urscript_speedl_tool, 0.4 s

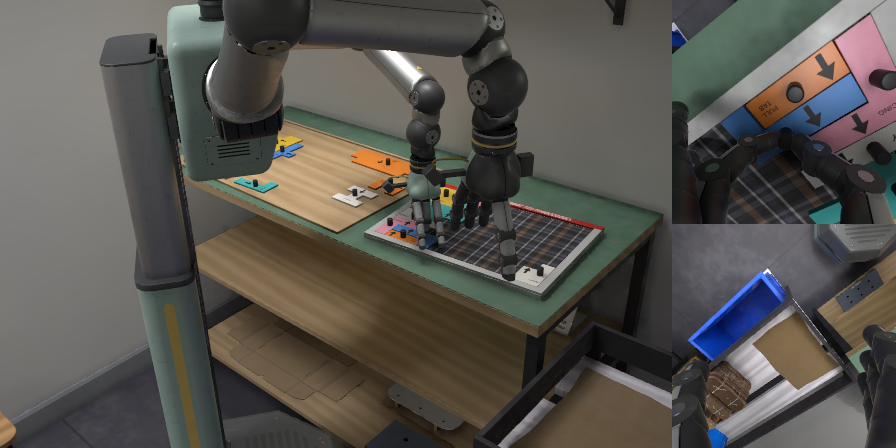R 193 534 905, 0 100 0, -20 0 98, 126, tips 0 -75 145, 23 74 147, 0 74 147, -23 74 147. L 161 832 1490, -1 100 -5, -18 5 98, 7, tips 0 14 144, 23 -85 143, 0 -11 146, -23 -84 143. Base. Camera 873, -2 48 88, 100 5 0

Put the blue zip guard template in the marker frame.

speedl(in_tool([0.000, 0.000, 0.000, 0.00, 0.00, 0.00]), a=5) # right
rq_move(0) # right
set_thumb([0.000, 0.000, 0.000]) # right
set_index([0.000, 0.000, 0.000]) # right
set_middle([0.000, 0.000, 0.000]) # right
set_ring([0.000, 0.000, 0.000]) # right
speedl(in_tool([-0.001, -0.001, 0.003, 0.00, 0.00, 0.00]), a=5) # left
rq_move(255) # left
set_thumb([0.000, 0.000, 0.000]) # left
set_index([0.000, 0.000, 0.000]) # left
set_middle([0.000, 0.000, 0.000]) # left
set_ring([0.000, 0.000, 0.000]) # left
set_base([0.000, 0.000, 0.000])
